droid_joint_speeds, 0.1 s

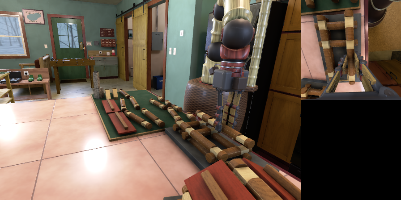R joints -31 18 29 88 0 44 -37, 536 303 84, 0 0 -100, -92 38 0, 24. Torso joints 293. Camera 1075 524 331, -66 -69 -30, -73 68 1

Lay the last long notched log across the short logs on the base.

[-0.01, 0.05, 0.02, -0.02, 0.00, -0.04, 0.01, 1.00, 0.000]
